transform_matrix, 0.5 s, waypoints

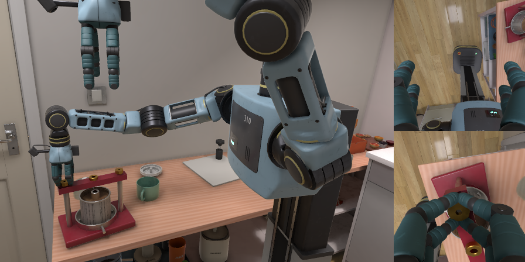R 623 -261 1008, 0 0 -100, 4 -100 0, 0, tips 19 -7 130, 19 5 129, -19 6 129, -19 -6 130. L 456 123 1415, 0 0 -100, 0 -100 0, 112, tips 19 66 131, 19 -66 131, -19 -66 131, -19 66 131. Base. Camera 423 655 1490, -25 -91 -32, -97 24 5
right matrix: 0.999 0.044 -0.002 0.623 0.044 -0.999 -0.004 -0.261 -0.002 0.004 -1.000 1.008; gripper: 0.000; thumb: 0.019 -0.007 0.130; index: 0.019 0.005 0.129; middle: -0.019 0.006 0.129; ring: -0.019 -0.006 0.130
left matrix: 1.000 0.001 -0.001 0.456 0.001 -1.000 0.001 0.123 -0.001 -0.001 -1.000 1.415; gripper: 0.112; thumb: 0.019 0.066 0.131; index: 0.019 -0.066 0.131; middle: -0.019 -0.066 0.131; ring: -0.019 0.066 0.131
base: 0.000 0.000 0.000

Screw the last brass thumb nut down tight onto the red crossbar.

right matrix: 0.955 -0.298 0.002 0.624 -0.298 -0.955 -0.002 -0.262 0.003 0.001 -1.000 1.009; thumb: 0.018 0.011 0.120; index: 0.019 -0.020 0.113; middle: -0.019 -0.020 0.112; ring: -0.019 0.019 0.113
left matrix: 1.000 0.001 -0.003 0.456 0.001 -1.000 0.001 0.123 -0.003 -0.001 -1.000 1.415
